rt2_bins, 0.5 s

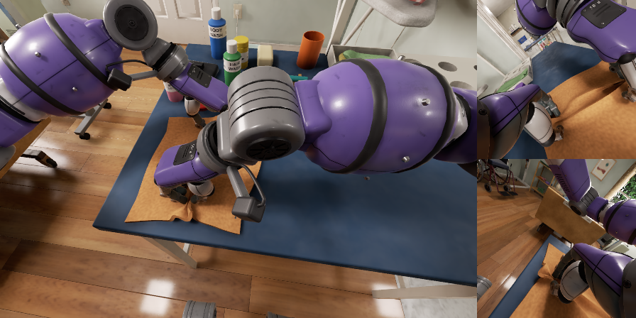R 332 111 15, 0 0 -100, 2 100 0, 8, tips 17 41 119, 21 60 122, 4 67 123, -12 71 122. L 492 106 16, 0 -1 -100, 2 100 -1, 26, tips 16 -35 121, 21 -69 124, 4 -82 124, -13 -78 122. Base. Head 8 56. Camera 197 10 354, 55 8 -83, 14 -99 0

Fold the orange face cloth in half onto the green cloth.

0 127 128 127 128 128 128 255 128 134 126 128 121 127 128 121 128 128 121 128 128 129 127 128 128 128 255 128 122 127 128 137 126 128 138 128 128 139 128 128 128 128 128 128
